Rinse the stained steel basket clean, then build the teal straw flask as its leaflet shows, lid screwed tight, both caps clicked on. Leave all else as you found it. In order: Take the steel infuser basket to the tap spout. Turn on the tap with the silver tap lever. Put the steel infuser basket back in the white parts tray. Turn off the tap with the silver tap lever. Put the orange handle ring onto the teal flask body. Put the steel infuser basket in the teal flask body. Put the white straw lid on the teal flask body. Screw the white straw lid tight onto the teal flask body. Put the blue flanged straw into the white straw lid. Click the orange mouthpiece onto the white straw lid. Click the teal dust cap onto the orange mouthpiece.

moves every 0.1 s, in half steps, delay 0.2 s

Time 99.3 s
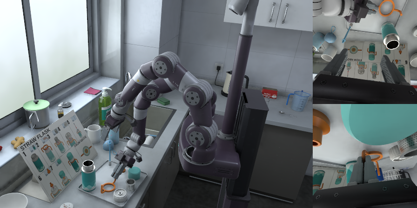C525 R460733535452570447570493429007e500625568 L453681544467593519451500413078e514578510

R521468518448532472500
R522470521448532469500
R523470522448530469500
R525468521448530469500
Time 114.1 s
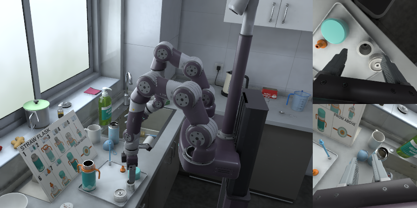C525 R468691602423562516486459590034e514587593 L482725526500600500521500402080e500601516

L504536498
L504540498
L504536498
L504528498
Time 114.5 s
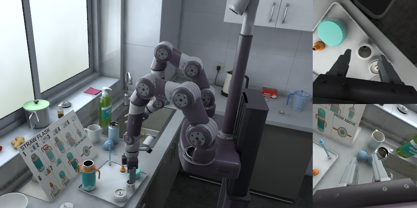C525 R468691602423562516486459590034e514587593 L482731525500600500521500402064e497607517

L501522498
L501512498
hold
hold
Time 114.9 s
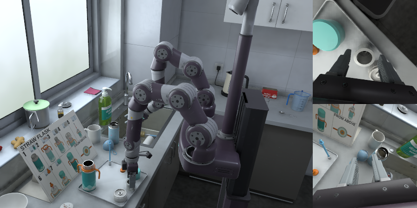C525 R468691602423562516486459590034e514587593 L482737525500600500521500402064e496612518

L502498501500500500460
L502498501500500500460
L501498498500500500460
L501498498500500500490
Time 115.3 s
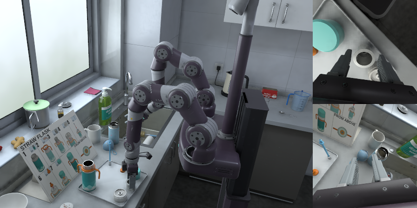C525 R468691602423562516486459590034e514587593 L483737525500600500521500402048e496612518

L501498498500500500490
L496478499500498500490
L488446499
L473426500500496500500
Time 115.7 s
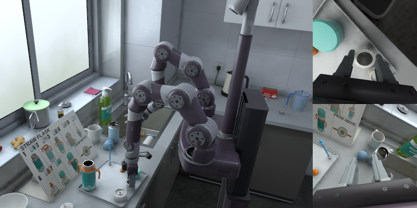C525 R468691602423562516486459590034e514587593 L482736525500600500521500402048e496610518

L454418499500492500500
L441414496498490499500
L436414496498492499500
L432418498500492500500
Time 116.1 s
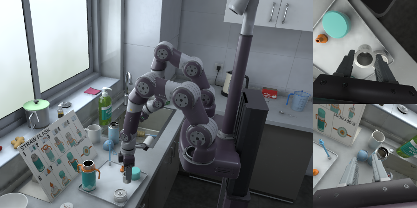C525 R468691602423562516486459590034e514587593 L475720525500600500526501403048e499598513

L431422499500490500500
L422432498500490500500
L411448497499492502500
L404466496499492502500
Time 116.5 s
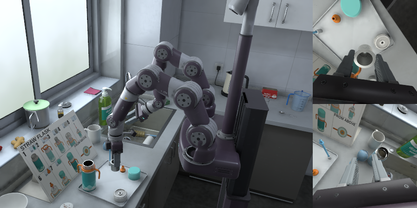C525 R468691602423562516486459590034e514587593 L458701525500600500533500406048e499591509

L399484496500490500500
L411494497500492500500
L432500498500494503500
L460500498
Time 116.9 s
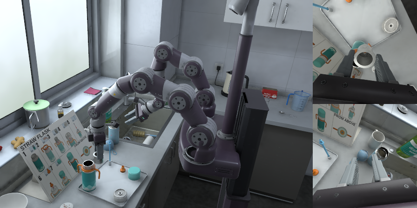C525 R467691602423562516486459590034e514587593 L437697524501600500539499408048e490599508

hold
hold
L503498500
hold
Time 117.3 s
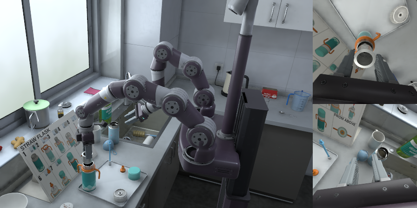C525 R468691602423562516486459590034e514587593 L431697524500600500540500408048e487602507

hold
hold
L500500500
hold
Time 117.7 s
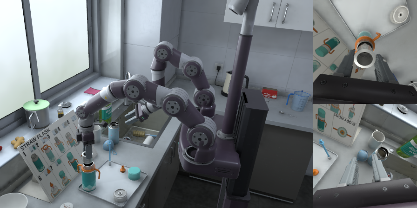C525 R467691602423562516486459590034e514587593 L431697524500600500540500408048e487603507

L501498498
hold
hold
L504502501
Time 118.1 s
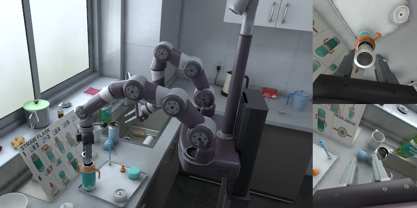C525 R468691602423562516486459590034e514587593 L431697524500600500540500408048e487603507

L507506500
L506512499
L503518500
L503524500
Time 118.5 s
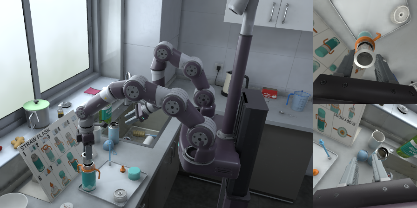C525 R468691602423562516486459590034e514587593 L431698524500600500540500408048e487603508

L503528500
L501528498
L501526498
L503520500
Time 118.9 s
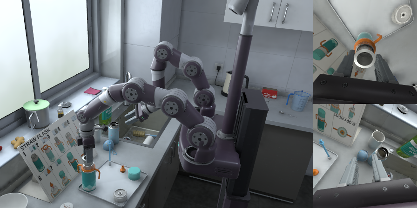C525 R468691602423562516486459590034e514587593 L431705524500600500540500408048e485607508

L503514500
L503508500
L503504500
hold
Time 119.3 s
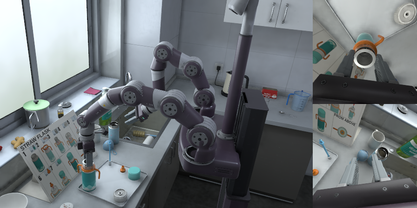C525 R468691602423562516486459590034e514587593 L431709524500600500540500408048e484610508

hold
hold
hold
hold
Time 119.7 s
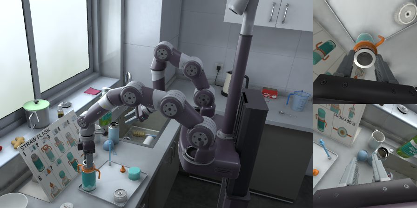C525 R468691602423562516486459590034e514587593 L431709524500600500540500408048e484610508

hold
hold
hold
hold
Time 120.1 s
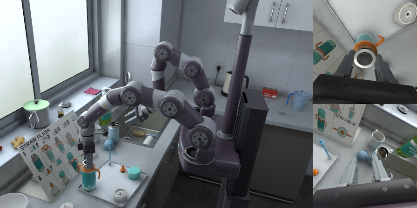C525 R468691602423562516486459590034e514587593 L431709524500600500540500408048e484610508

hold
hold
hold
hold
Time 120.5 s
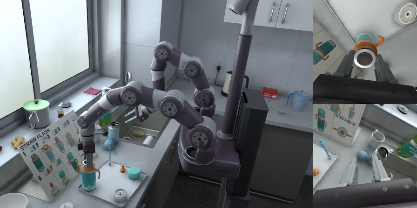C525 R468691602423562516486459590034e514587593 L431709524500600500540500408048e484610508

hold
hold
hold
hold
